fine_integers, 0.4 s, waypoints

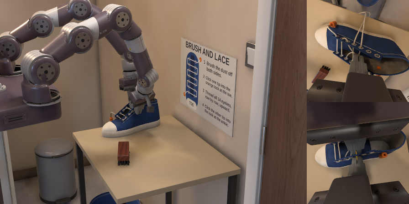R 504 -54 107, 11 57 -81, 99 -2 12, 2. L 505 -13 116, -1 -13 -99, 100 -2 0, 2. Base. Camera -353 -1557 782, 50 80 -35, 85 -53 -1
50407,-5416,10727,-18984,-19241,-7260,167,50508,-1344,11625,21806,21280,-1486,200,0,0,0

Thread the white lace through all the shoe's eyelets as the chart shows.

50416,-5422,10724,-18980,-19234,-7260,0,50520,-1361,11623,21808,21279,-1483,0,11,18,1
